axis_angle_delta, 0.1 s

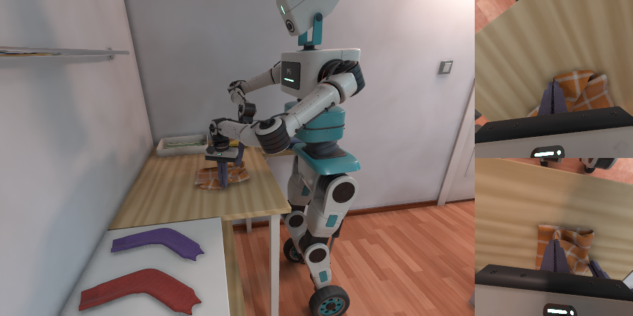R 360 -94 827, 24 4 -97, 4 100 5, 3. L 450 52 803, 2 -4 -100, 91 -42 3, 3. Base. Camera 518 981 1322, -13 -91 -40, -98 17 -6

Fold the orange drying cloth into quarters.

right position: 0.0 0.0 0.0; rotation: 0.92 -0.36 -0.12 0.1; gripper: 0.0
left position: 0.3 -0.4 1.6; rotation: 0.53 -0.31 -0.78 2.5; gripper: 0.6
base: 0.0 0.0 0.0
